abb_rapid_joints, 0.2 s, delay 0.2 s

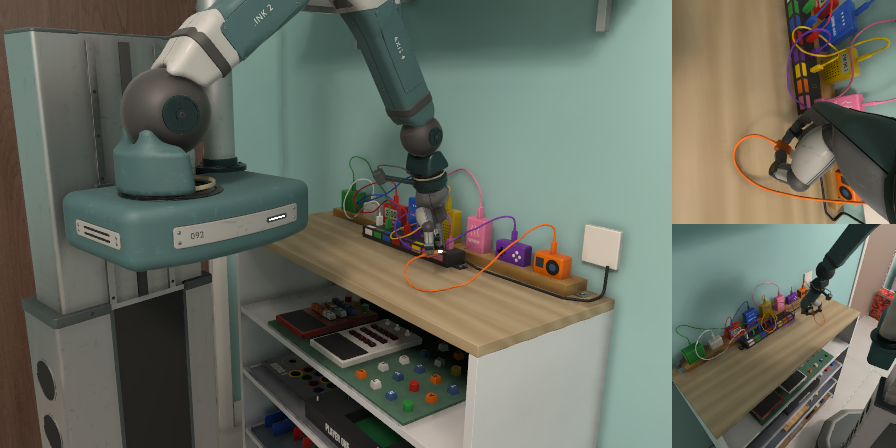R joints -77 40 109 14 -40, 181 482 49, 33 -29 -90, -33 86 -40, 4, tips 18 33 106, 18 60 108, 7 45 63. Torso joints 712. Base. Camera 743 -430 376, -65 73 -24, 75 67 1
MoveAbsJ [-77.1,40.4,108.8,13.7,-40.2], vmax, fine, tool0;
g_MoveTo 4.4;
Set_thumb [17.9,32.9,106.0];
Set_index [18.1,59.9,107.9];
Set_middle [6.7,44.8,63.0];
Set_torso [712.2];
Set_base [0.0,0.0,0.0];

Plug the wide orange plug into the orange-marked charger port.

MoveAbsJ [-74.6,39.8,111.8,4.8,-25.6], vmax, fine, tool0;
g_MoveTo 0.0;
Set_thumb [18.0,38.3,103.3];
Set_index [19.2,52.9,104.3];
Set_middle [6.6,44.3,63.6];
